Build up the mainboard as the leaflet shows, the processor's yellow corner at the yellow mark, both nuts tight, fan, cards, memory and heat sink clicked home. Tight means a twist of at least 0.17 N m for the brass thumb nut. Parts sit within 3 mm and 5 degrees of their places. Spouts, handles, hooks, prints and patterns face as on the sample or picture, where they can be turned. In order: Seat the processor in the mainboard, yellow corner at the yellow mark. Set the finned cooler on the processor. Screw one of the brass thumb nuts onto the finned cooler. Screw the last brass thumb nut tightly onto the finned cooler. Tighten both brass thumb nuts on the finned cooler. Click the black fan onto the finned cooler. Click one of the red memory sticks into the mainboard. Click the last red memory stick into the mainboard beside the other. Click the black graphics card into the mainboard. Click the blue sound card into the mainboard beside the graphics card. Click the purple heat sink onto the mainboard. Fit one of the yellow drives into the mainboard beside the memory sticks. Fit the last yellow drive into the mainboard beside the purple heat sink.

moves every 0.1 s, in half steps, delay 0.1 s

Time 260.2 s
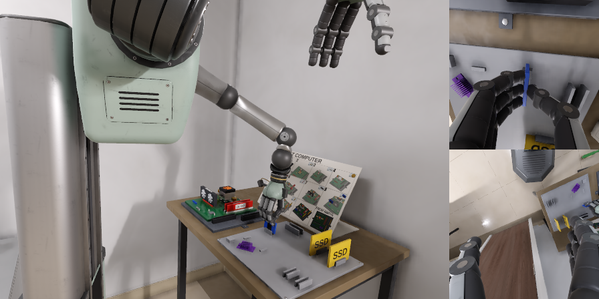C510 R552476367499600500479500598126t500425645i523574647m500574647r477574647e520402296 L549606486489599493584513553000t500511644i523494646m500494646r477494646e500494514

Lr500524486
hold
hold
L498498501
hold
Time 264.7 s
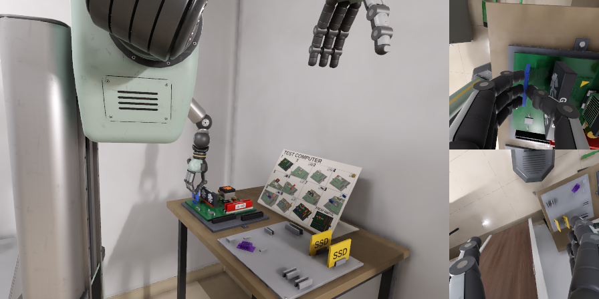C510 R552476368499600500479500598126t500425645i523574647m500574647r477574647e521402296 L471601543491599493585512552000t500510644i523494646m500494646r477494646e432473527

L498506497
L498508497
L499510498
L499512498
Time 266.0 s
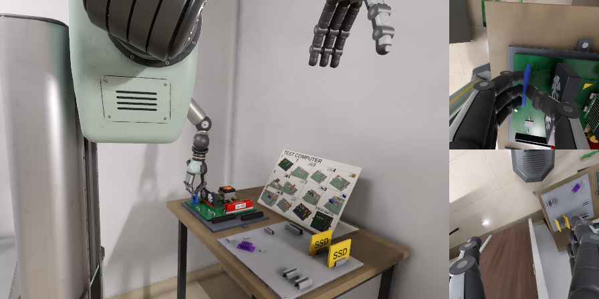C510 R552476367499600500479500598126t500425645i523574647m500574647r477574647e521402297 L470603542491599493584511552000t500509643i523493646m500493646r477493646e434474528

hold
hold
L498512501
L498506501
L500500500
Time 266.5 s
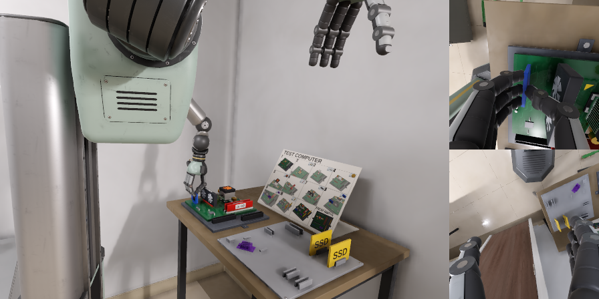C510 R552476367499600500479500598126t500425645i523574647m500574647r477574647e521402297 L471603542491599493584512552000t500509643i523493646m500493646r477493646e434474528

L502496499
L502494499
hold
hold
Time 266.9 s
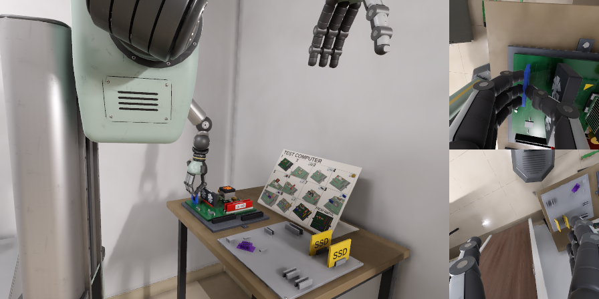C510 R552475368499600500479500598126t500425645i523574647m500574647r477574647e521402296 L471603543490599492584512552000t500510643i523493646m500493646r477493647e434474528

L499496496500500500500
hold
hold
hold
Lt500467477i500521489m500519490r500521489
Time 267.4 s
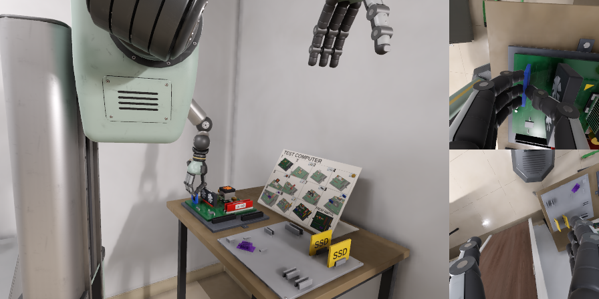C510 R552475368499600500479500598126t500425645i523574647m500574647r477574647e521402296 L471603542490599492584512552000t500510643i523493646m500493646r477493647e434474528

Lt500484492i500509496m500509496r500509496
Lt500501500i500500501m500500501r500500501
Li500499500m500499500r500499500
hold
Lt500500499i500499499m500499499r500499499
Lt500501499i500498499m500498499r500498499
Lt500505500i500494499m500494499r500494499
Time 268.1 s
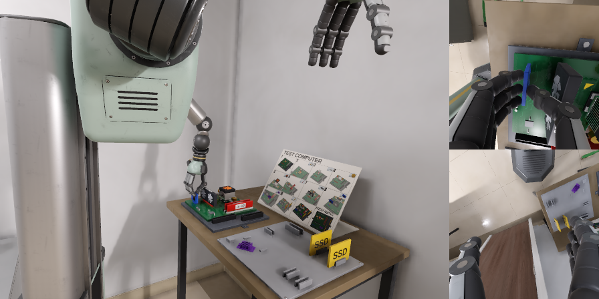C510 R552476368499600500479500598126t500425645i523574647m500574647r477574647e521402296 L471603542490599492584512552004t500513644i523491647m500491646r477491647e434474528

Lt500507501i500492500m500493500r500492500
Li500495500m500495501r500494500
L497498500t500503501r500497500
L497490500t500500501
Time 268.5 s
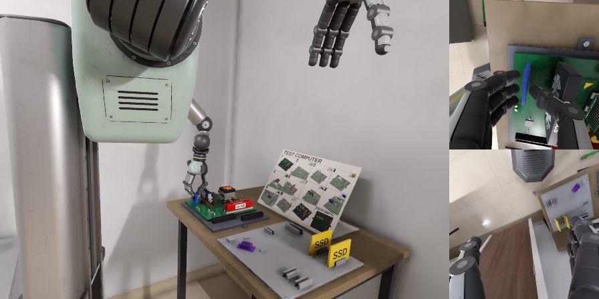C510 R552476368499600500479500598126t500425645i523574647m500574647r477574647e521402296 L471602542490599492584512552016t500518644i523484646m500484646r477484647e434474528

L497478500502500499500
L499460498
L499444498
L499448498
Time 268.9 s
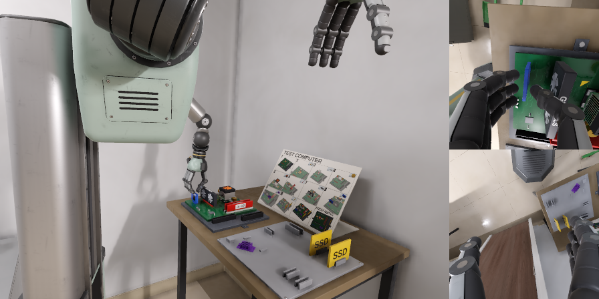C510 R552476368499600500479500598126t500425645i523574647m500574647r477574647e521402296 L471596542491599493585511552016t500518645i523484646m500484647r477484646e429471526

L498464497
L498480497
hold
hold
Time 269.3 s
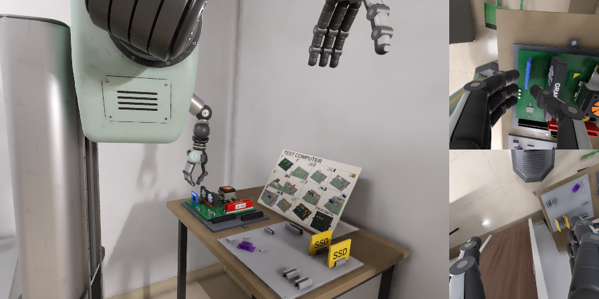C510 R552476367499600500479500598126t500425645i523574647m500574647r477574647e521402296 L471590542491599493585511552016t500518645i523484646m500484647r477484646e426470525

hold
hold
hold
hold
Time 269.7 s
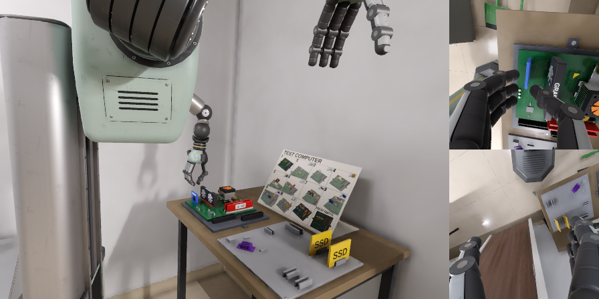C510 R552476368499600500479500598126t500425645i523574647m500574647r477574647e521402296 L471590542491599493585511552016t500518645i523484646m500484647r477484646e426470525

L499500496
hold
hold
hold
hold
